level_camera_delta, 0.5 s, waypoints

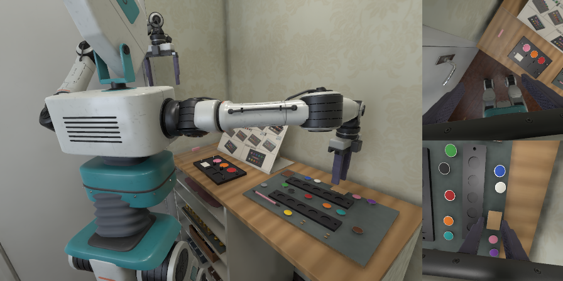R 448 413 657, -1 100 0, 84 0 55, 38. L -227 44 997, 0 100 0, 97 0 -25, 128. Base. Camera 480, -2 33 94, 100 7 0

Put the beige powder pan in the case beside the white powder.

R507514497500500499500 L500500500 B500500500
